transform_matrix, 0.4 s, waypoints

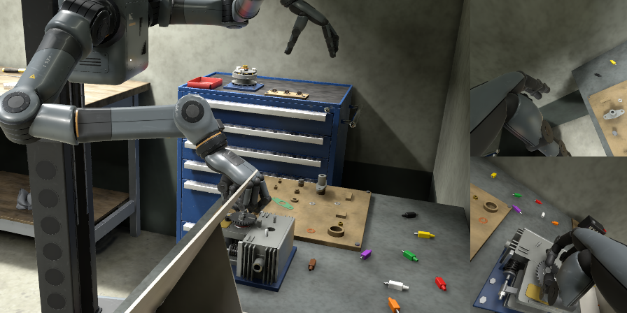R 474 -484 91, 5 0 -100, 91 -41 5, 4, tips 17 32 107, 25 60 109, 6 45 65, -13 42 57. L 605 -13 364, 0 0 -100, -100 0 0, 96, tips 17 13 122, 29 -106 123, 6 -107 125, -18 -107 121. Base. Camera 524 -1417 522, -7 95 -32, 99 9 4
right matrix: 0.411 0.910 0.053 0.474 0.912 -0.411 -0.003 -0.484 0.019 0.050 -0.999 0.091; gripper: 0.004; thumb: 0.017 0.032 0.107; index: 0.025 0.060 0.109; middle: 0.006 0.045 0.065; ring: -0.013 0.042 0.057
left matrix: -0.001 -1.000 0.000 0.605 -1.000 0.001 0.000 -0.013 0.000 0.000 -1.000 0.364; gripper: 0.096; thumb: 0.017 0.013 0.122; index: 0.029 -0.106 0.123; middle: 0.006 -0.107 0.125; ring: -0.018 -0.107 0.121
base: 0.000 0.000 0.000

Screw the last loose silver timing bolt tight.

right matrix: -0.223 0.974 0.048 0.477 0.975 0.221 0.038 -0.483 0.027 0.055 -0.998 0.092; gripper: 0.003; middle: 0.006 0.043 0.074; ring: -0.013 0.040 0.066
left matrix: 0.000 -1.000 -0.001 0.606 -1.000 0.000 0.000 -0.012 0.000 0.001 -1.000 0.363
